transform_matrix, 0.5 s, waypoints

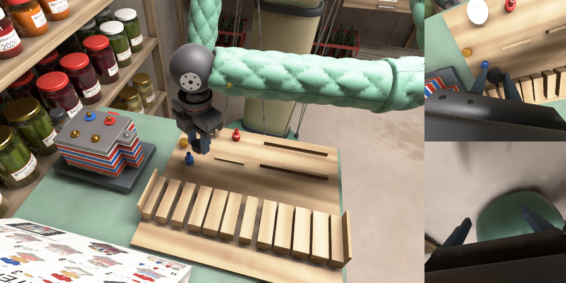R 267 -297 198, -36 34 -87, -87 -46 18, 110. L 715 -40 941, -1 0 -100, 40 92 0, 35. Base. Camera 1115 158 1441, -62 -25 -74, -37 93 -1
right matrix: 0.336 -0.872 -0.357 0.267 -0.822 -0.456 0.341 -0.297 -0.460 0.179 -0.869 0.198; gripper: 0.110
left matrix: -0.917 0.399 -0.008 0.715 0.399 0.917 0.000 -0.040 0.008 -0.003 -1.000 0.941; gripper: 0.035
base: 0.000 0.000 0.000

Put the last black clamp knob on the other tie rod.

right matrix: 0.336 -0.872 -0.356 0.267 -0.823 -0.456 0.340 -0.297 -0.459 0.179 -0.870 0.199
left matrix: -0.794 -0.608 -0.005 0.748 -0.608 0.794 -0.002 -0.127 0.005 0.001 -1.000 0.989; gripper: 0.029
base: 0.000 0.000 0.001
